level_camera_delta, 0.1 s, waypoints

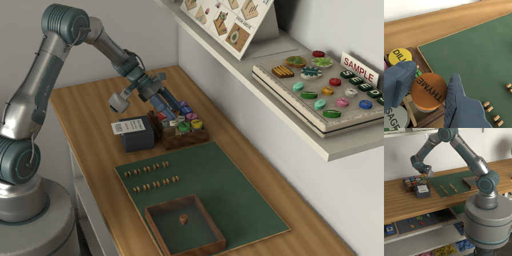R -61 1060 1667, 66 70 -26, -36 -1 -93, 41. Base. Camera 1201, 0 56 83, 100 -1 0

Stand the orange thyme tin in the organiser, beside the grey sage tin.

R497503507500500500496 B500500500
